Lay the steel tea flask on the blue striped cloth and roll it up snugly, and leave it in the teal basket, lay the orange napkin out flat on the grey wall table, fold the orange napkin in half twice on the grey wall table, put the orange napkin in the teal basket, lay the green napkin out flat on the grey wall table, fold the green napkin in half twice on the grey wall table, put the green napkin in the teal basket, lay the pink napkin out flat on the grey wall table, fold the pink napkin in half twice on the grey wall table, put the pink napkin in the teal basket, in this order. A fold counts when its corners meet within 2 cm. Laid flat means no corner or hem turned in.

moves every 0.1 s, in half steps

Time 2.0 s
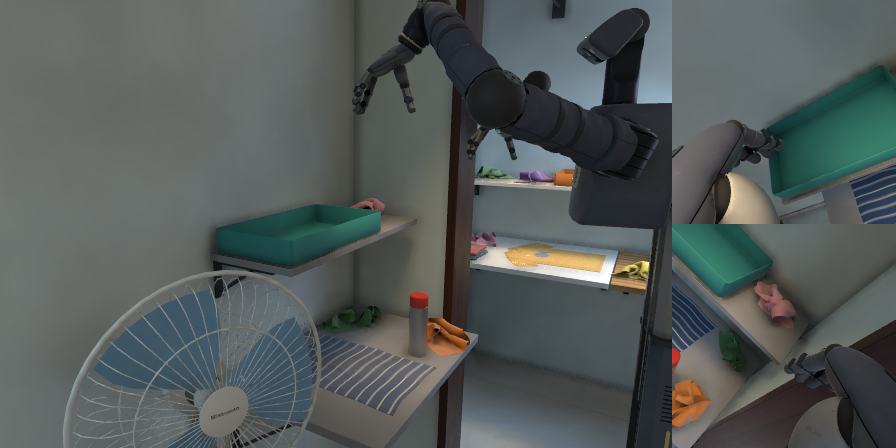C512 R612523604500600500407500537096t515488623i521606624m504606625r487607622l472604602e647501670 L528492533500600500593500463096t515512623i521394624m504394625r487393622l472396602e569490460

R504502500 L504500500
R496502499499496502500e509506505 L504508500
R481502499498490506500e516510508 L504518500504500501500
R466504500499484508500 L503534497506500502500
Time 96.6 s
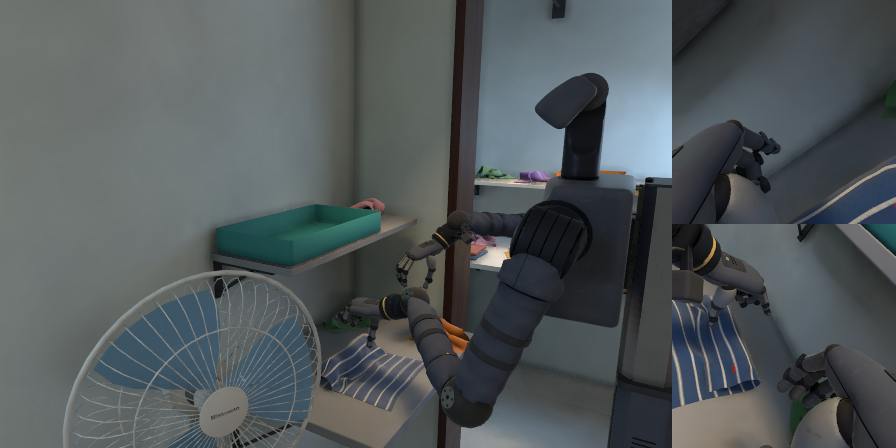C512 R558616593482598496404482479052t514514624i521580625m504580625r488581622l472583609e664580627 L511637559460588525574547452071t515512623i515396624m506456574r490460566l478461560e562628458

hold
hold
hold
hold
L501500498
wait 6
Lt502499501i500497499
Lt522486503i502494498m500500510r500500502
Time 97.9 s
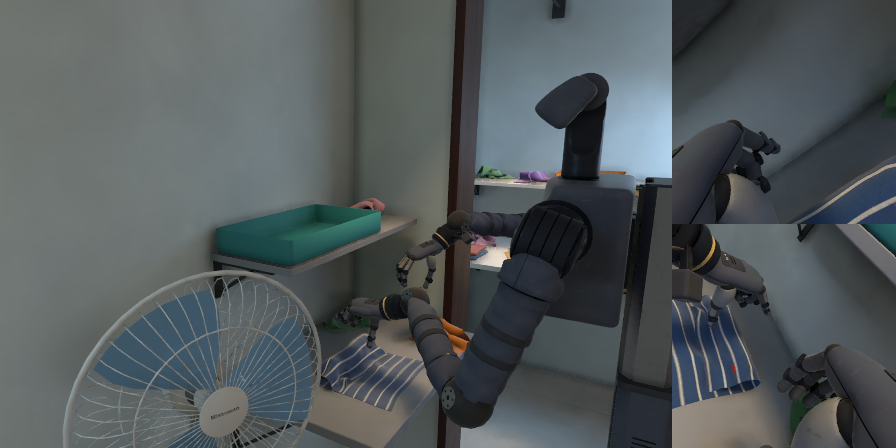C512 R558616593482598496404482479052t514514624i521580625m504580625r488581622l472583609e664580627 L511637559461588525574547452071t515512623i515396624m506456574r490460566l478461560e562628457

Lt551457495i505478489m498483538r499498524l501502508
Lt558428476i508471482m497435549r495464552l495487535
Lt531413457i509472480m498401522r493411539l485449542
Lt492425457i507480482m500410487r494405508l478421517
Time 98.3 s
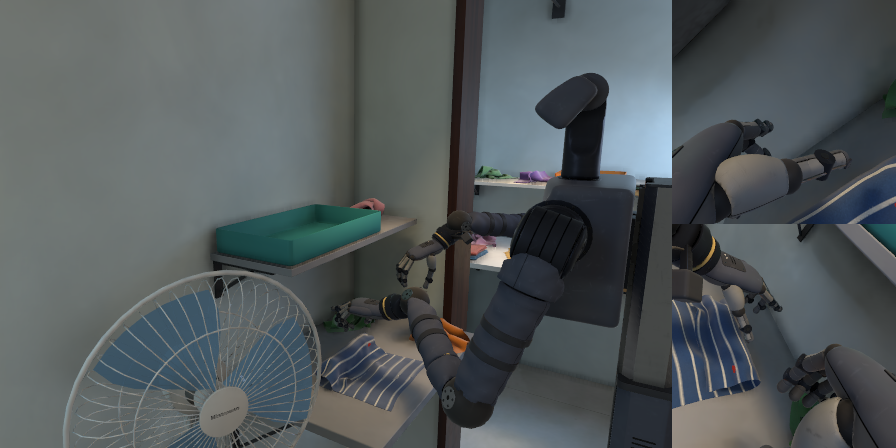C512 R558616593482598496404482479052t514514624i521580625m504580625r488581622l472583609e664580627 L511637559461588525574547452046t580442602i523368609m503395627r486423620l474447596e562628457

Lr497434479l484434492
Lt481481489i501495494r499476483l495468485
Lt490494497m501496496r500491492l502491492
L498502499i500497496r500497496l502495495
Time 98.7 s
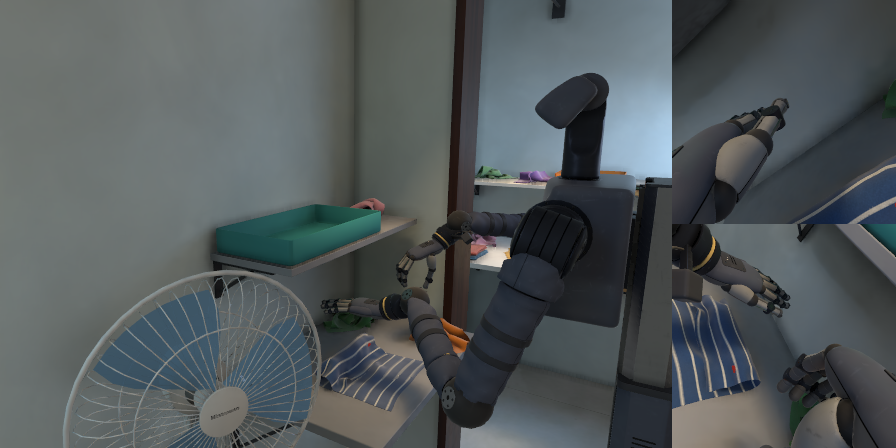C512 R558616593482598496404482479052t514514624i521580625m504580625r488581622l472583609e664580627 L511637559461588525574547452029t557397575i526360601m504347603r482356599l459381589e562628457

L489508502t498499500
L477516504
L467526507r500501500
L462532509r500501500
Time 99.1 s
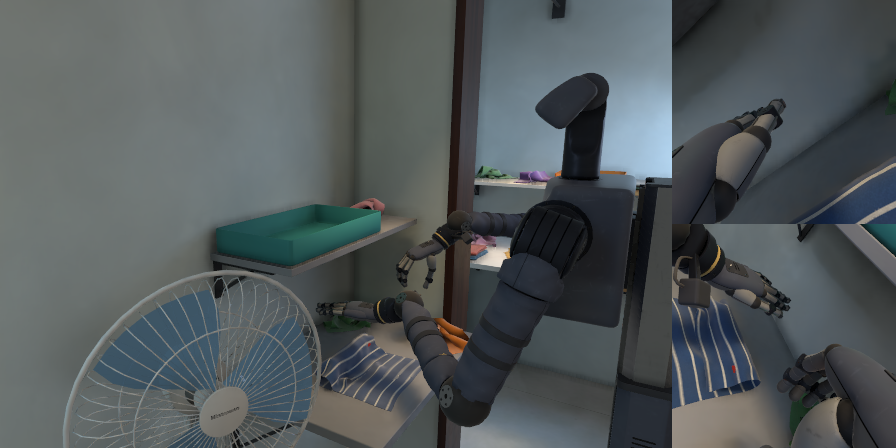C512 R558616593482598496404482479052t514514624i521580625m504580625r488581622l472583609e664580627 L506641559461588525574547452029t555396575i526360601m505346602r483358602l460378586e560627458

L462536509t500500499r499497496
L467540508r499495494
L474544507
L478546507r500496495
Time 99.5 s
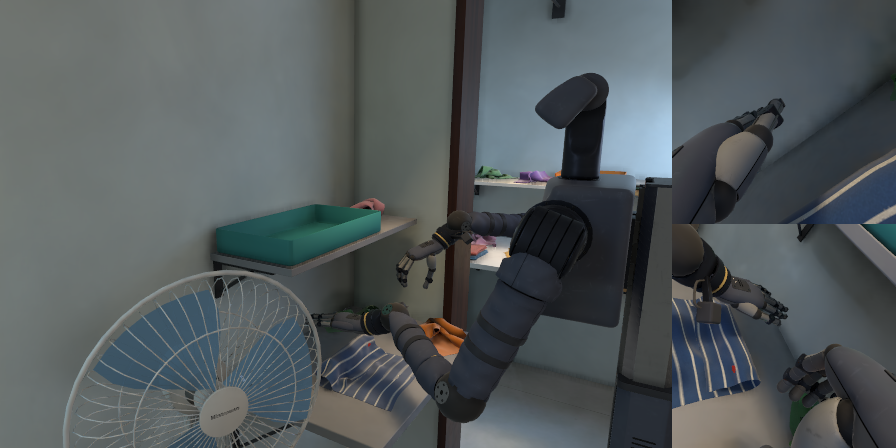C512 R558616593482598496404482479052t514514624i521580625m504580625r488581622l472583609e664580627 L499650561461588525574547452028t555396574i526359601m505346602r482358602l460378586e559626460

L483550506500502500500
L487548506
L492538503e502500505
L497526501e501500503
